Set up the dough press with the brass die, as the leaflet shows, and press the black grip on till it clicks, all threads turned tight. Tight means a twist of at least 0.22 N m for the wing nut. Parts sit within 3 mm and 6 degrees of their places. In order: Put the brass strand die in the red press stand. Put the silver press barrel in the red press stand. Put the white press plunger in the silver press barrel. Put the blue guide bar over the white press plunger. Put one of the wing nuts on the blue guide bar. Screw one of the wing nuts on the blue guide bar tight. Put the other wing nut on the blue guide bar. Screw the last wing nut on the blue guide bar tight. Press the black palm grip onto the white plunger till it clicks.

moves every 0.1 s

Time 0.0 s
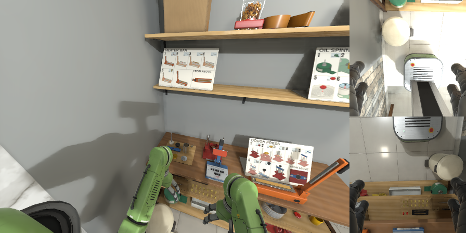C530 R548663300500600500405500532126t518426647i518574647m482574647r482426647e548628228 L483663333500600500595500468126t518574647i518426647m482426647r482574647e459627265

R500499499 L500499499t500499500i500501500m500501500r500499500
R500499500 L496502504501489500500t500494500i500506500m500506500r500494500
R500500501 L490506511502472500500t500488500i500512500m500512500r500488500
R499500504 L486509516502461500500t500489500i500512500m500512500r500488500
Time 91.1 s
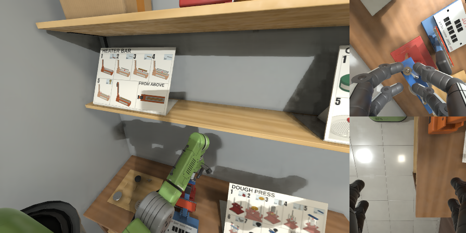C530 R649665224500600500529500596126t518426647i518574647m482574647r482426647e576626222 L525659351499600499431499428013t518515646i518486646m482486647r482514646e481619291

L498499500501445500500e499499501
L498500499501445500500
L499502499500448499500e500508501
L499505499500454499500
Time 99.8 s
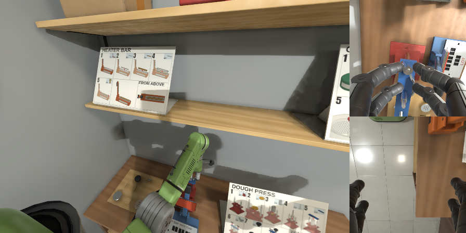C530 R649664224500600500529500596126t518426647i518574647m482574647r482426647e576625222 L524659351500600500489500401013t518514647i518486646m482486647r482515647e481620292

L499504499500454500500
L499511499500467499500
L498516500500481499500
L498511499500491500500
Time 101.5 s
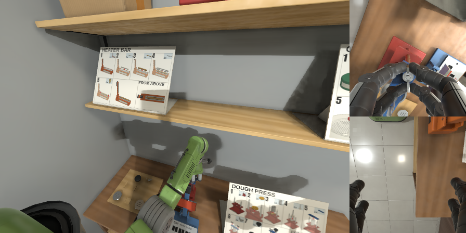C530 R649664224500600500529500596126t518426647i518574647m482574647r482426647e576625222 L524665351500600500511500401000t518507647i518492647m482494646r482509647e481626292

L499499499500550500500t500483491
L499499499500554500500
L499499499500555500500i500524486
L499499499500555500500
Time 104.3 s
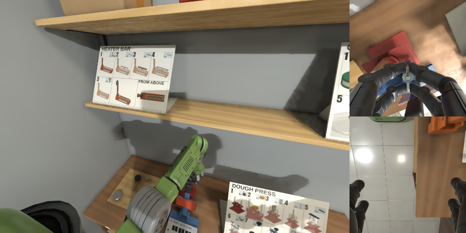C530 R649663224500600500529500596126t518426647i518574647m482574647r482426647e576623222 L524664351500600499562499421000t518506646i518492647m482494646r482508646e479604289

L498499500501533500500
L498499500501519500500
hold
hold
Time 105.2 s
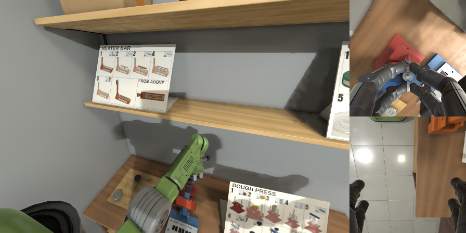C530 R649662224500600500529500596126t518426647i518574647m482574647r482426647e576622222 L524661351500600500536500407001t518509648i518491647m482492647r482510647e479605288

L499484499500472500500t500501499i500498499m500498499r500501499
L499492499500457500500t500501499i500497500m500497499r500502499
L499497499500448500500t500506500i500495500m500494500r500505500
L499499499500445499500t500505500m500494500r500504500
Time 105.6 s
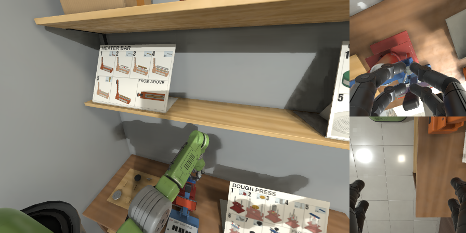C530 R649662224500600500529500596126t518426647i518574647m482574647r482426647e576622222 L524657351500600500581500442006t518511647i518488647m482490646r482512646e479606289

L499500499500445500500m500496501
L498500499500445500500
L499499500500445500500
L499500499500445500500
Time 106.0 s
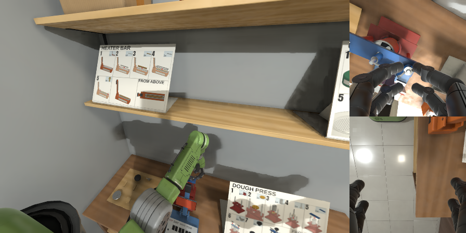C530 R649662224500600500529500596126t518426647i518574647m482574647r482426647e576622222 L524657351500600500598500521013t518514647i518486647m482486647r482514647e480611290

L499499499500445500500
L498500499500445500500
L498499500500445500500
Re500499500 L499499500500445500500e502506502
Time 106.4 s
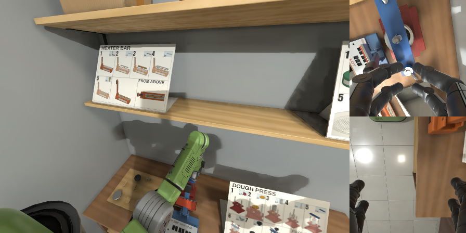C530 R649662224500600500529500596126t518426647i518574647m482574647r482426647e576622222 L524657351500600500551500586013t518514647i518486647m482486647r482514647e481616291

L499499499500445500500e501500500
L499499499500445500500e501498499
L499500499500445500500e501498500
L499500499500445500500
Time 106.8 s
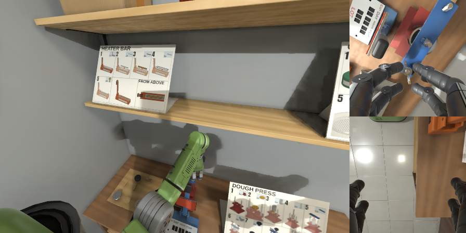C530 R649663224500600500529500596126t518426647i518574647m482574647r482426647e576622222 L524657351500600500481500598013t518514647i518486647m482486647r482514647e481617291

L499499500500445500500e501502502
Re502503500 L499499500500445500500e500497501
L499499499500444500500e500497499
L498500499500444500500e500499500
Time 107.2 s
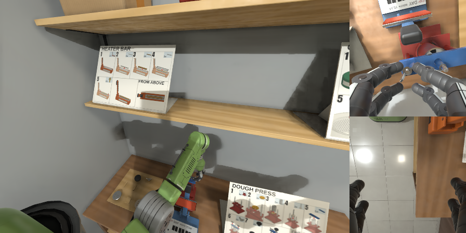C530 R649663224500600500529500596126t518426647i518574647m482574647r482426647e576623222 L524658351499600500410499543013t518514647i518486647m482486647r482514647e481617291

L498499500500445500500e500499500
L498499500500445500500e500500500
L499499499500445499500e500500500
L499500499500445499500
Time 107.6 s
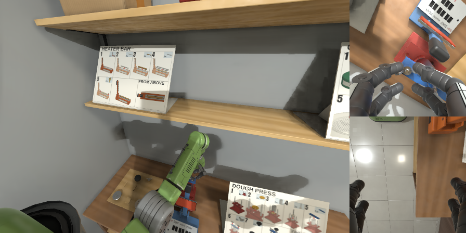C530 R649663224500600500529500596126t518426647i518574647m482574647r482426647e576623222 L524658351500600500407500462013t518514647i518486647m482486647r482514647e481617291

L498500499500445500500e501503502
L498499500500444500500e500499501
L499499499500445500500e500499501
L499500499500446500500
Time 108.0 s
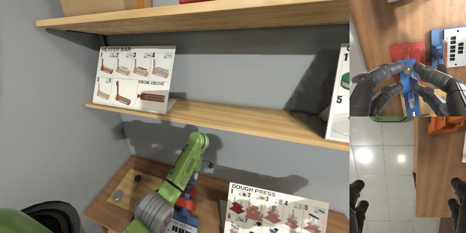C530 R649664224500600500529500596126t518426647i518574647m482574647r482426647e576624222 L524659351500600499465499406013t518514647i518486647m482486647r482514647e481618291

L499501499500448500500
L498505499500454500500e501511501
Re501500500 L498512499501467500500e500514500
L499516499501480500500
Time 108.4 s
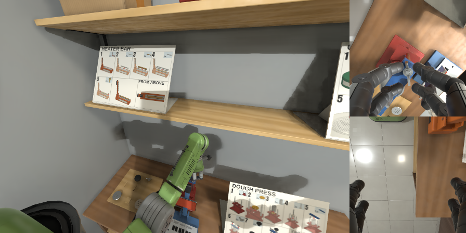C530 R649663224500600500529500596126t518426647i518574647m482574647r482426647e576623222 L524660351500600499526499404013t518514647i518486647m482486647r482514647e481622292

L499511499500491500500
hold
hold
hold
Lt500495500i500505500m500506500r500495500
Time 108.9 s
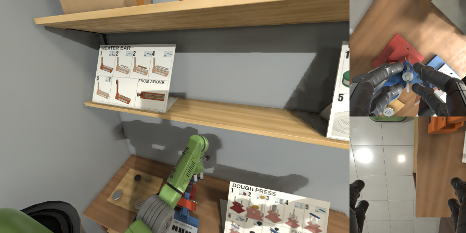C530 R649662224500600500529500596126t518426647i518574647m482574647r482426647e576622222 L524663351500600500538500408013t518514647i518486647m482486647r482514647e481624292

L499500500500501500500
L499500500500502500500t500495500i500505500m500506500r500495500
Lt500495500i500506500m500506500r500495500
L498499499500501499500t500495500i500505500m500505500r500499500
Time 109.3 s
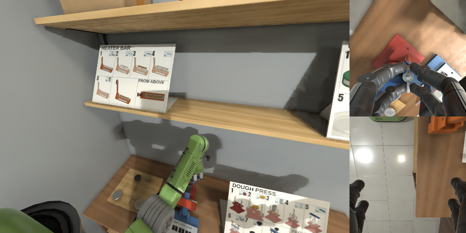C530 R649662224500600500529500596126t518426647i518574647m482574647r482426647e576622222 L524663351500600500536500407001t518509647i518491647m482492647r482510647e481624292

L498499499500504499500t500499499i500502499m500503499r500498499
L498500499500514500500t500493496i500511494m500511494r500488494
L499500499500526500500t500487493i500520489m500519489r500479490
L499499499500540500500t500484491i500525485m500523486r500474486
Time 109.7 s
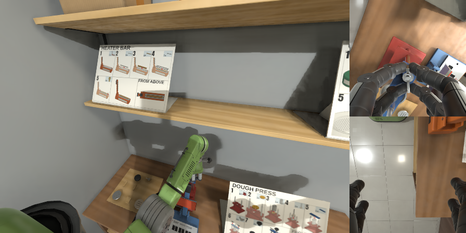C530 R649662224500600500529500596126t518426647i518574647m482574647r482426647e576622222 L524663351500600499516499401000t518507646i518492646m482494646r482509646e481623291

L498499499500550500500i500524487
L498498499500554500500t500485492r500476487
L498498499500556500500i500524487
L498498499500556499500
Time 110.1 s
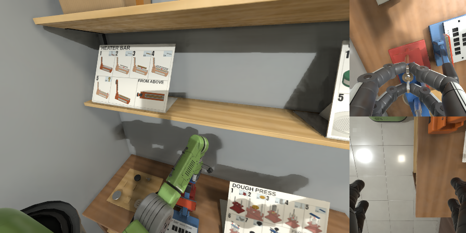C530 R649662223500600500529500596126t518426647i518574647m482574647r482426647e575622222 L524663351499600500433499426000t518506646i518492646m482494646r482508646e480620290

L498498499500556499500e498488498
L498498499500556500500
L498499499500555500500
L498498499500555500500
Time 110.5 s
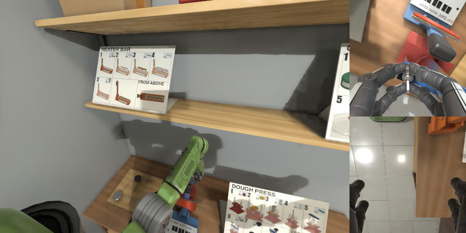C530 R649664223500600500529500596126t518426647i518574647m482574647r482426647e575623222 L524665351500600500400500500000t518506646i518492646m482494646r482508646e480617289

L498498499500556500500
L498499499500556500500
L498498499500556500500
L498498499500556500500e500498500
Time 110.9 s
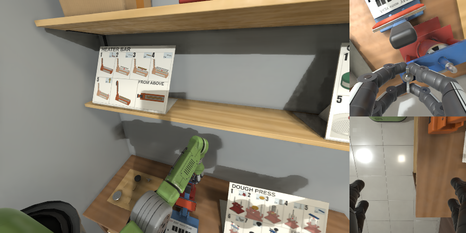C530 R649664223500600500529500596126t518426647i518574647m482574647r482426647e575623222 L524665351499600500426500567000t518506646i518492646m482494646r482508646e479613289

L497498499500556500500
L497498499500555500500e500499500
L497499499500555500500e500500501
L497498499500556500500
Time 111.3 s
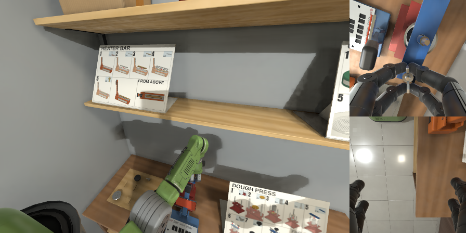C530 R649662224500600500529500596126t518426647i518574647m482574647r482426647e575622222 L524663351500600500500500600000t518506646i518492646m482494646r482508646e479612289

L497498500500556500500
L498499500500556500500
L498498500501556499500
L498498500501556499500
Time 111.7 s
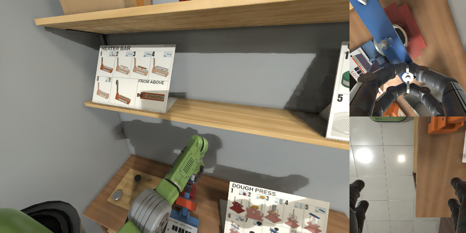C530 R649662224500600500529500596126t518426647i518574647m482574647r482426647e575622222 L524664351501600500581500559000t518506646i518492646m482494646r482508646e479609289

L498499500500555500500
L498499500500555500500
L498498500500556500500
L498498500500556500500
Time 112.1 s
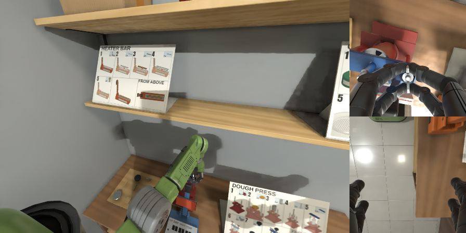C530 R649663224500600500529500596126t518426647i518574647m482574647r482426647e576622222 L524664351500600500598500479000t518506646i518492646m482494646r482508646e479605289

L498499500500556500500
L498499500500556499500
L498499500500554499500
L498498500500545500500
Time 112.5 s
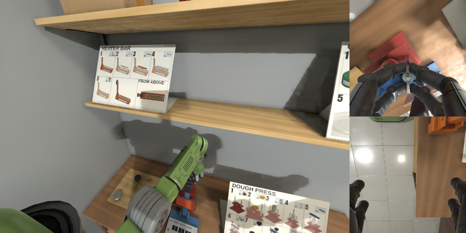C530 R649662224500600500529500596126t518426647i518574647m482574647r482426647e576622222 L524664351500600499553499415000t518506646i518492646m482494646r482508646e479604289

L498498499500533500500
L499499499500518500500
Le501520501
L498498499500501499500
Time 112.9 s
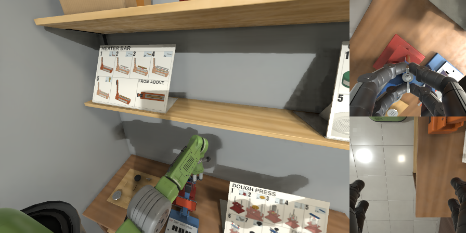C530 R649662224500600500529500596126t518426647i518574647m482574647r482426647e576622222 L524664351500600500532500405000t518506646i518492646m482494646r482508646e479604288

Lt500486493i500525486
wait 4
L498497499
hold
hold
L498496499t500493496i500513494m500512494r500487494
Re501499500 L498494499t500499500i500501500m500501500r500499500e501504501
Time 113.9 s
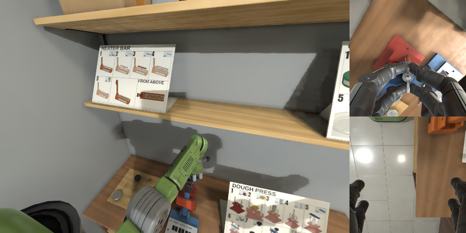C530 R649662223500600500529500596126t518426647i518574647m482574647r482426647e575622222 L524664350500600499532499405000t518507646i518492646m482494646r482508646e478604288

Re501498500 L498487499500495500500t500501500i500499500m500499500r500501500e502505502
L498481499501488500500t500501500i500499500m500499500r500501500
L499484499500472500500t500501499i500498499m500499499r500502499
L499493499499457500500t500504500i500495500m500494500r500505500
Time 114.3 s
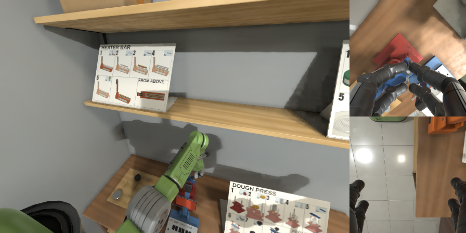C530 R649661224500600500529500596126t518426647i518574647m482574647r482426647e576621222 L524657351501600500544500410001t518509646i518491647m482492647r482510647e479604289

L499498500500449500500t500505500i500495500m500493500
L499500500500446500500
L499500499500445500500t500503500i500498500
L498500499500445500500
